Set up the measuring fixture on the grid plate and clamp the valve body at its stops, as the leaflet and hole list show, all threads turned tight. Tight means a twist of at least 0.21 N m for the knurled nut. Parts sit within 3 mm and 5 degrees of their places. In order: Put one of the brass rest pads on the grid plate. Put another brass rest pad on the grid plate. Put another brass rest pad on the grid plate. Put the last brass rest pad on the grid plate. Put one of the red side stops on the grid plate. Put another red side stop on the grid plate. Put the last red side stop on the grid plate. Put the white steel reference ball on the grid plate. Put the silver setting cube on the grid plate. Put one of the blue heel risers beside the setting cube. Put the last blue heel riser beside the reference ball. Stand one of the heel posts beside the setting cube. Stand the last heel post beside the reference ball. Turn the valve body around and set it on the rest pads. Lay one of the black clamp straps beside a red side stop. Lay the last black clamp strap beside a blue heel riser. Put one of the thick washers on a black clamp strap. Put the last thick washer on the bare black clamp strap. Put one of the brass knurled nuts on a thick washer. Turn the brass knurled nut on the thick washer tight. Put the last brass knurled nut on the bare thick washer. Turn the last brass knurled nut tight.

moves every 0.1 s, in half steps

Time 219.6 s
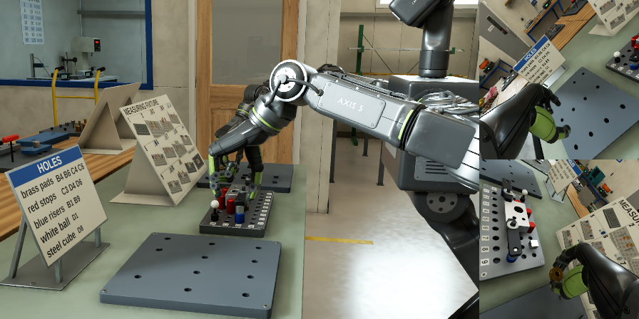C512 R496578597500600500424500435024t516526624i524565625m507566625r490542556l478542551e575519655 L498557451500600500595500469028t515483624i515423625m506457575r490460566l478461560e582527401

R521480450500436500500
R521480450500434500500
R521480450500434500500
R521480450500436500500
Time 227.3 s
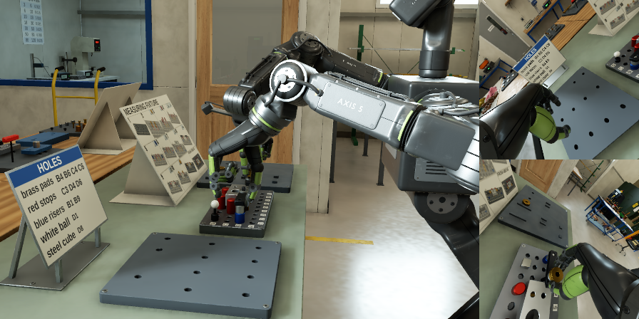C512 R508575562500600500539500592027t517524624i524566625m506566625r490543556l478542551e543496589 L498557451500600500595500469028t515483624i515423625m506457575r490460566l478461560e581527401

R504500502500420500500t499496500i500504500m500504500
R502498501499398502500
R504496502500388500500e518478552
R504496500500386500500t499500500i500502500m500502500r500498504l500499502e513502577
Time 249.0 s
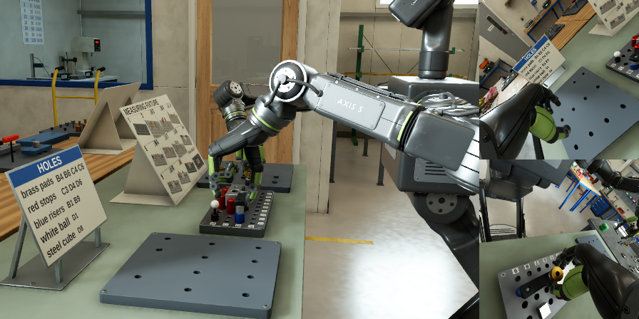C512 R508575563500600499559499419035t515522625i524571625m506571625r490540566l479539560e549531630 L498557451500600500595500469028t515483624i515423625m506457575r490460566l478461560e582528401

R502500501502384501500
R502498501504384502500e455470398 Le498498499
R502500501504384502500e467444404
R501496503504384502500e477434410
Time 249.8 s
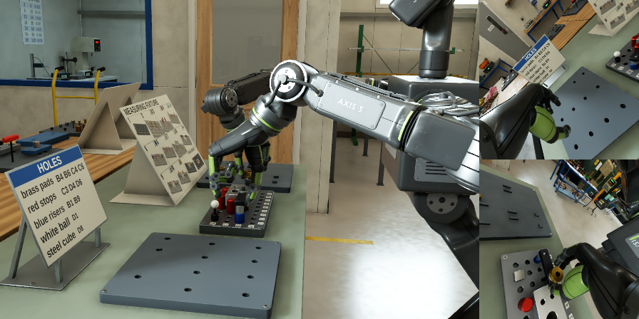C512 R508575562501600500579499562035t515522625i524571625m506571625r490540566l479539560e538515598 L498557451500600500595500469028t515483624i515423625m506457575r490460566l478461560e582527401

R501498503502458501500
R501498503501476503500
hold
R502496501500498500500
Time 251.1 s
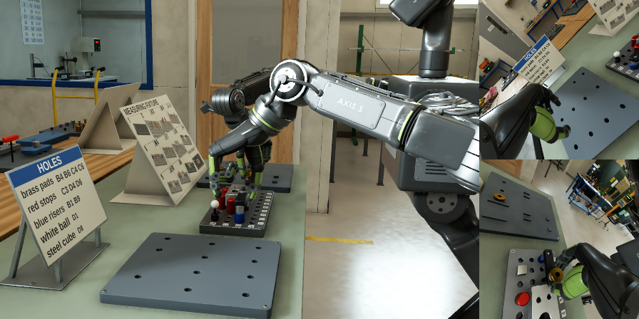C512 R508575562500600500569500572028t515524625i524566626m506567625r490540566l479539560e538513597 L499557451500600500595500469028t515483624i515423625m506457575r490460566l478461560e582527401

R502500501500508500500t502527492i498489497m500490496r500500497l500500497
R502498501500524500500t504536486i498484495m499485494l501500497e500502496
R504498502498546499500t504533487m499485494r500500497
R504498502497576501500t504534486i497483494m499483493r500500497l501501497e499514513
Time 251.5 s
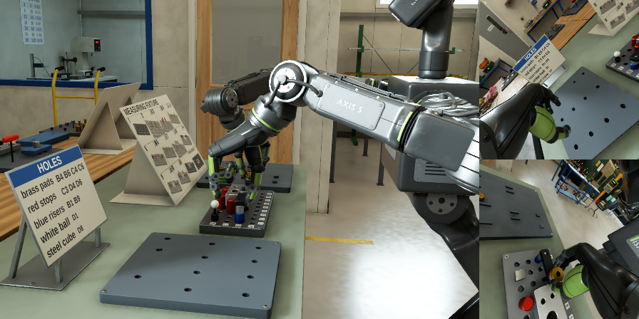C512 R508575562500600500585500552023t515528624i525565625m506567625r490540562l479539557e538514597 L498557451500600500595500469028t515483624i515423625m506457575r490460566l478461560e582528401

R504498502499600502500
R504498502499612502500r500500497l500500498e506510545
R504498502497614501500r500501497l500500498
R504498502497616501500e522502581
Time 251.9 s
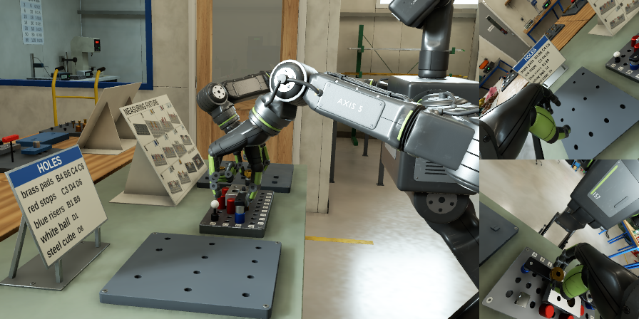C512 R508576562500600500599500483023t515528624i524565625m506567625r490540559l479539554e540517607 L498557451500600500595500469028t515483624i515423625m506457575r490460566l478461560e582528401

R502498501498616499500
R502498501500616500500r500501498l500501498e545490593
R502498501499614502500e553478590
R502498501499614502500
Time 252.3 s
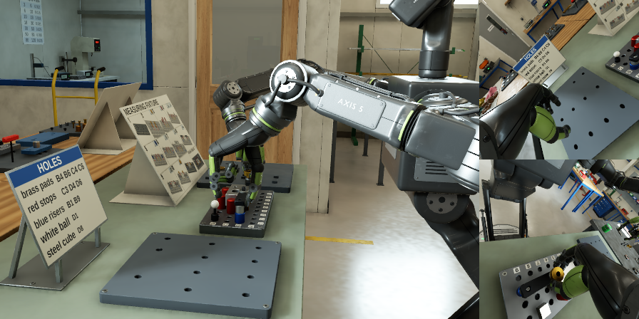C512 R508576562500600501542501409023t515528624i524565625m506567625r490541557l479541552e549514627 L499557451500600500595500469028t515483624i515423625m506457575r490460566l478461560e582528401

R501498503497616501500t505533486r499501499l500501499e562458570
R499498502497608501500
R499498502499600502500
R501498503499580502500e534418494
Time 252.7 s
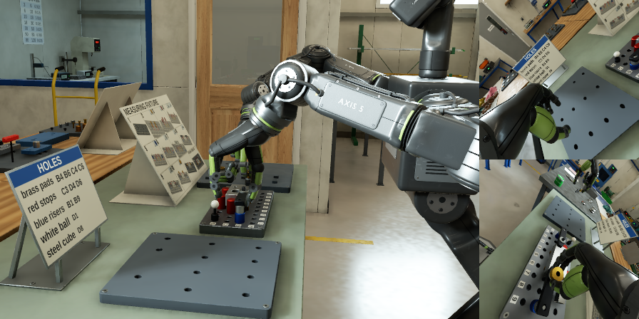C512 R508576562501600500474501404023t516528624i524565625m506566625r490542556l478541551e560503637 L499557451500600500595500469028t515483624i515423625m506457575r490460566l478461560e582528401

R501498503499552502500
R501498503499534502500
R501498503499528502500
R501498503500528500500
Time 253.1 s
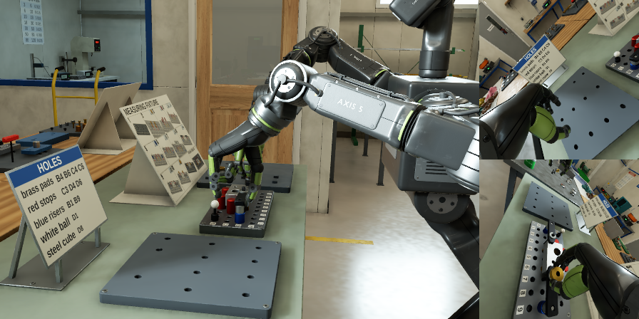C512 R508576562500600499445499417023t516528624i524565625m506566625r490542556l478541551e563490632 L498557451500600500595500469028t515483624i515423625m506457575r490460566l478461560e581527401

R501498503500526500500
R501498503502526501500e505446445
R501498503502528501500e504458453
R503498503500528500500e502476472
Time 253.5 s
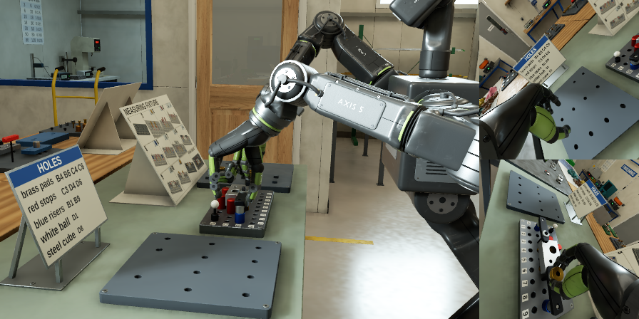C512 R508575562500600500428500431023t517528624i524565625m506566625r490542556l478541551e565479623 L498557451500600500595500469028t515483624i515423625m506457575r490460566l478461560e581528401

R503498503500528500500t502533486r500501500e500488485
R503500503500530500500e499500497
R504500502500532500500
R502498501500532500500e492530527
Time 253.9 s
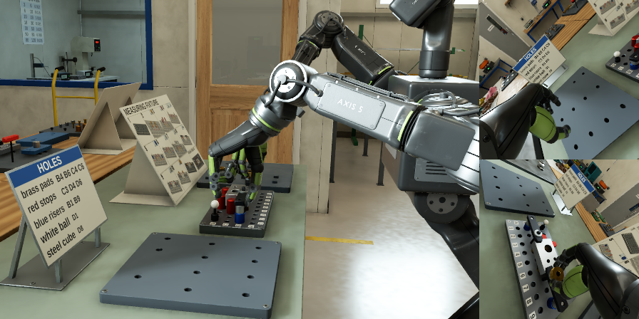C512 R508576562500600500414500449023t515528624i524565625m506567625r490543556l478541551e565479622 L498557451500600500595500469028t515483624i515423625m506457575r490460566l478461560e581528401

R501498503500532500500e489534528
R501498503500532500500
R502498501500532500500
R502498501500552500500
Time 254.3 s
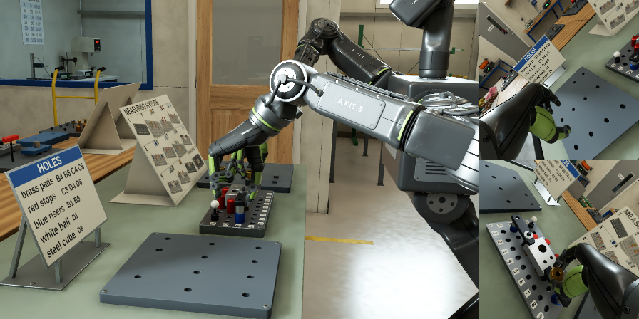C512 R508575562500600500404500472023t515528624i524565625m506567625r490543556l478541551e563484626 L498557451500600500595500469028t515483624i515423625m506457575r490460566l478461560e581528401

R502500501500586500500e468494446
R502500501500608500500e455500426
R502498501500614500500e449516424
R502498501500616500500e441550442
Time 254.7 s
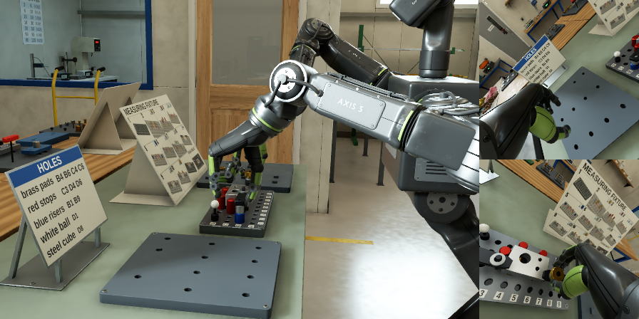C512 R508575561500600499412500548023t515528624i524565625m506567625r490543556l478541551e554485613 L498557451500600500595500469028t515483624i515423625m506457575r490460566l478461560e581527401

R502498501500616500500e439578456
R503498503498616499500
R505498504498616499500e466536436
R505498504500614500500
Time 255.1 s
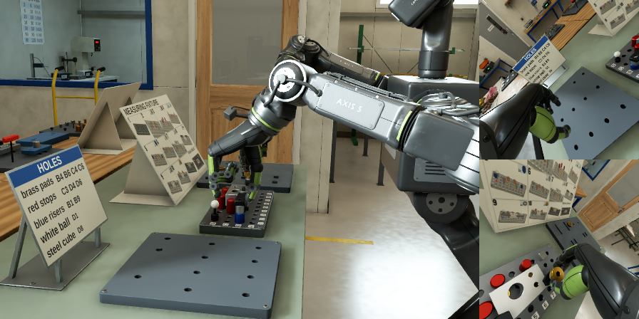C512 R508576562500600499469501595023t515528624i524565625m506567625r490543556l478541551e544497602 L498557451500600500595500469028t515483624i515423625m506457575r490460566l478461560e581528401

R503498503500616500500e480528449
R505498503498600499500
R505500503499574497500e502486453
R505500503498548499500e513456442
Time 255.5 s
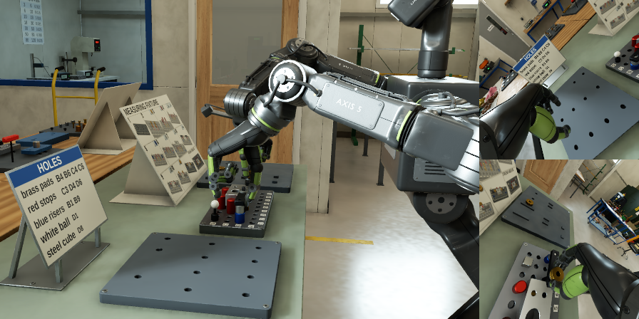C512 R508576562501600500545500589023t516528624i524565625m506566625r490543556l478541551e542500592 L498557451500600500595500469028t515483624i515423625m506457575r490460566l478461560e582528401

R504498502499528502500e512464455
R504498502499512502500
R504498502
R504498502500500500500
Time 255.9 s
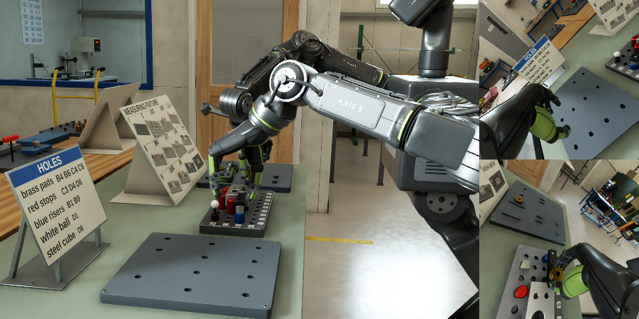C512 R508576562500600500553500585023t516528624i524565625m506566625r490543556l478541551e544495587 L498557451500600500595500469028t515483624i515423625m506457575r490460566l478461560e582527401

hold
Rt502532488i498484495
Rt501516496i499492498m500492498
Rt500499500i499500500m500500501
R503498503498496499500t500498500i499502500m500502500
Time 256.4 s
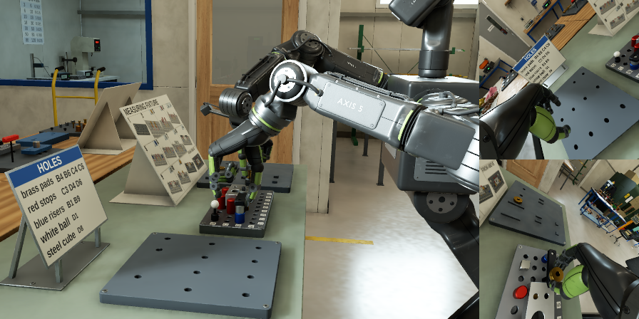C512 R508576562500600500553500585026t516525624i524566625m506567626r490543556l478541551e543495586 L498557451500600500595500469028t515483624i515423625m506457575r490460566l478461560e582527401

R503500503498494499500t500496500i500504500m500504500
R504500502500480500500t500496499i500505499m500506499r500499502l500499501e497508512
R504498502500456500500t499496500i500504500m500504500r500497504l500499503e494516528
R501498503500428500500t499499500m500501500r500498506l501497504e499506535
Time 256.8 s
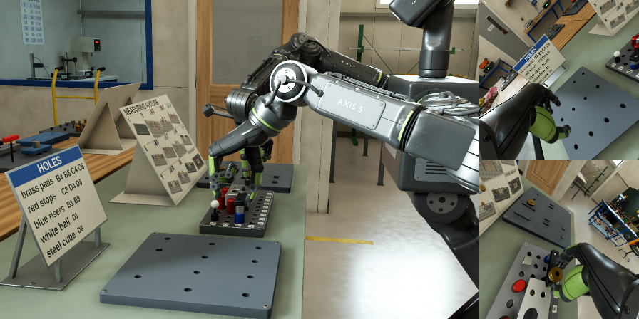C512 R508576562501600500532500595036t515521624i524571625m506572625r490541559l478540553e543497590 L498557451500600500595500469028t515483624i515423625m506457575r490460566l478461560e582527401

R501498503499404502500r500499503l501499505
R502498501499390502500r500500502
R504498500500386500500t500501500r500500502l500500502e518486561
R504498500500386500500l500500502e514514585
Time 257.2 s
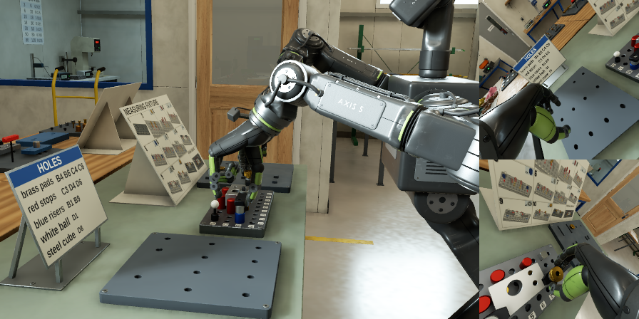C512 R508576562501600500452501588035t515522624i524572625m506572625r490540563l478539557e546493600 L499557451500600500595500469028t515483624i515423625m506457575r490460566l478461560e582527401

R502498501500386500500r500500502
R500498504501388503500r500500502l501500502
R501498503501386503500r500500502
R504498502500386500500r500500502e550512598
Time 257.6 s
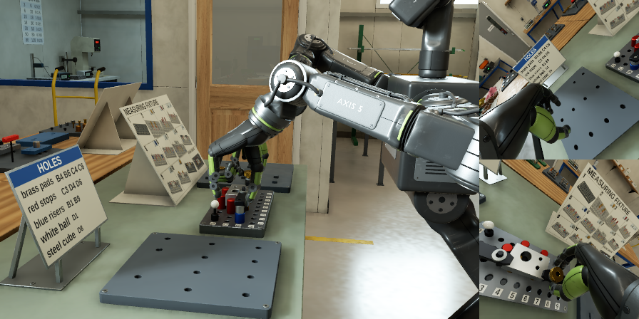C512 R508576562500600500405500532035t515522624i524572625m506572625r490540565l479539559e552496621 L498557451500600500595500469028t515483624i515423625m506457575r490460566l478461560e581527401

R504498502500390500500
R501496503500400500500
R500498504500418500500e534508546
R501498503498430499500
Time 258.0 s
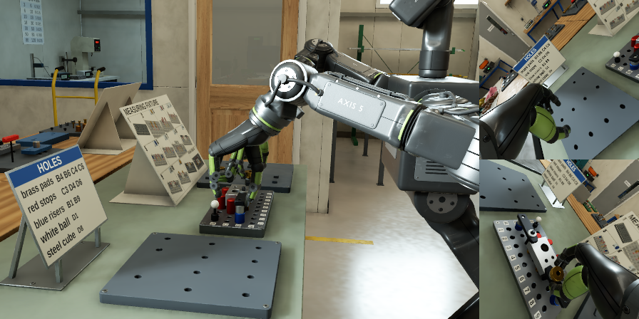C512 R509576562500600501411500454035t515522624i524572625m506572625r490540566l479539560e561499636 L498557451500600500595500469028t515483624i515423625m506457575r490460566l478461560e582527401

R499498502498436499500
R499498502497438501500
R501498503499440502500e502550525
R500498504499440502500e494582528
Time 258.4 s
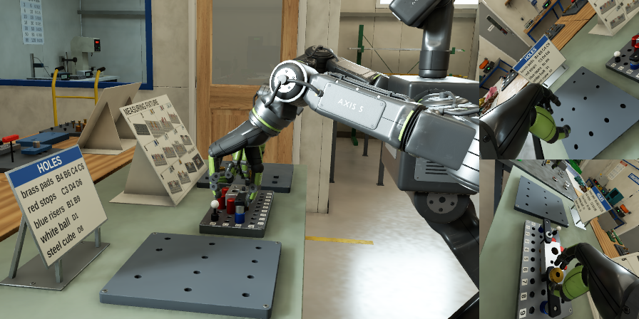C512 R508576562500600500440500420035t515522624i524572625m506572625r490540566l479539560e563504641 L498557451500600500595500469028t515483624i515423625m506457575r490460566l478461560e582527401

R500500504500436500500e486598520
R501498503500424500500e475606502
R503498503502414501500e466598482
R501498503502404501500
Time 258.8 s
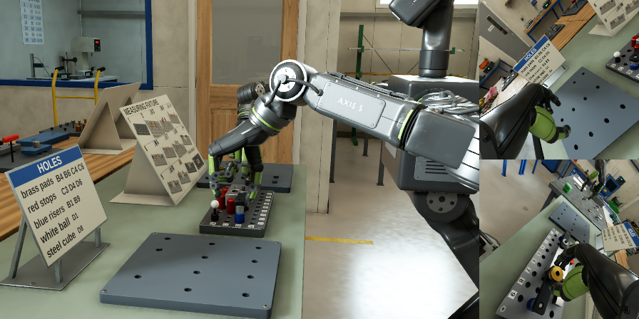C512 R508576563500600500494500400035t515522624i524572625m506572625r490540566l479539560e558525642 L498557451500600500595500469028t515483624i515423625m506457575r490460566l478461560e582527401

R502498501500394500500
R503498499500388500500e437512421
R503498499502384501500e437496407
R502498501504384502500e443488399
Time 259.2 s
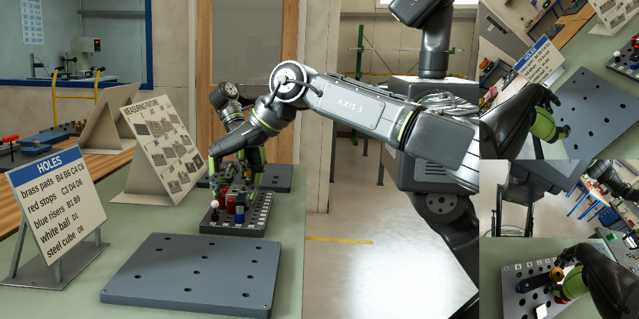C512 R508576562500600499562499421035t515522624i524572625m506572625r490540566l479539560e547530626 L498557451500600500595500469028t515483624i515423625m506457575r490460566l478461560e582528401

R500498500504384502500
R501498503504384502500e462466401
R501498503504382502500e474446409
R501496503504384502500e483438417
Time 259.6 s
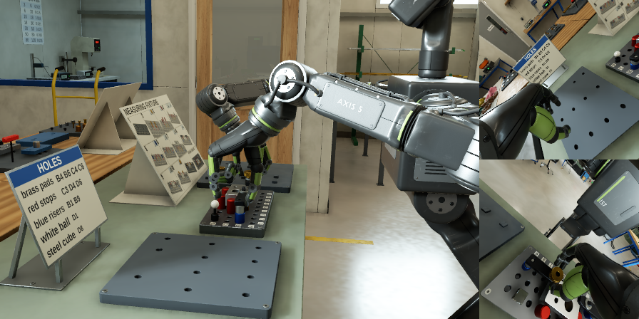C512 R508576562501600499600499507035t515522624i524572625m506572625r490540566l479539560e539523607 L498557451500600500595500469028t515483624i515423625m506457575r490460566l478461560e582527401

R501498503504384502500e494444436
R500496504504400502500e499456455
R500496504504422502500
R501498503502450501500
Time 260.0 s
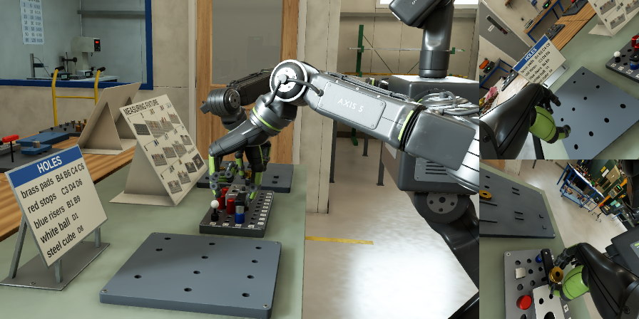C512 R508576562500600500574500567035t515522624i524572625m506572625r490540566l479539560e538514598 L498557451500600500595500469028t515483624i515423625m506457575r490460566l478461560e582527401

R501498503500472500500
R501498503499486502500
hold
hold
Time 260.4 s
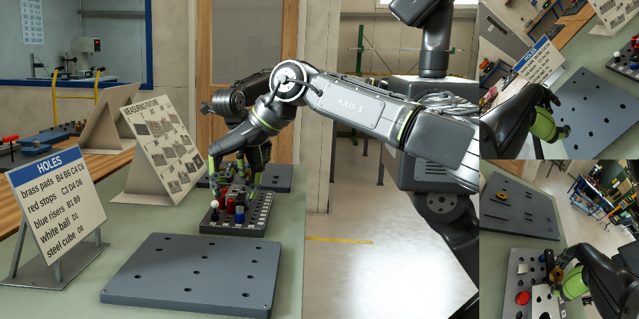C512 R508576562500600500568500574034t515522624i524572625m506572625r490540566l479539560e538514598 L498557451500600500595500469028t515483624i515423625m506457575r490460566l478461560e582527401

Rt500501500i500499500m500499500
Rt500505500i500495500m500495500
R504496502500502500500
Rt500504500i500495500m500495500
R502498501500502500500t500499500i500495500m500495500
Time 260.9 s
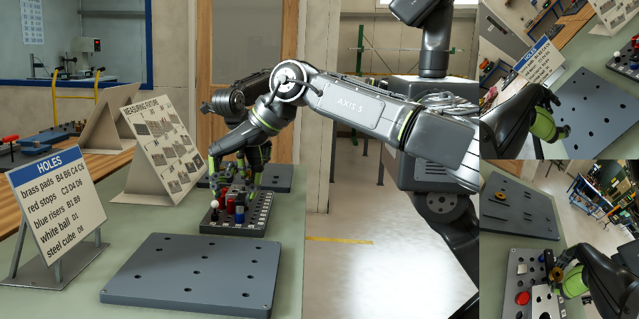C512 R508576562500600500568500573027t515525625i524567626m506567626r490540566l479539560e538514598 L498557451500600500595500469028t515483624i515423625m506457575r490460566l478461560e582527401

R502498501500504500500i500497500m501500500
R502498501500508500500t501514497i499494499m500494498r500500499l500500499e501496494
R502498501500526500500t502527492i498488496m499488495r500500497l500500497e500500496
R502498501500550500500t504535486i498483493m499483492
